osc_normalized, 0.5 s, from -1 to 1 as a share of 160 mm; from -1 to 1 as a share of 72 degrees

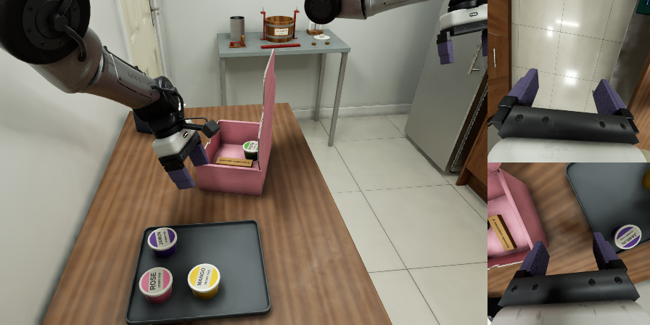R -57 -253 968, 36 5 -93, 15 -99 0, 75. L 451 219 1140, 33 -30 -89, -86 -49 -15, 94. Base. Camera 284 -740 1401, -34 74 -58, 92 40 -1

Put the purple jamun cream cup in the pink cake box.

[-0.061, -0.656, -0.115, 0.008, -0.047, -0.028, -0.60, 0.000, 0.000, 0.000, 0.000, 0.000, 0.000, -1.00, 0.000, 0.000, 0.000]
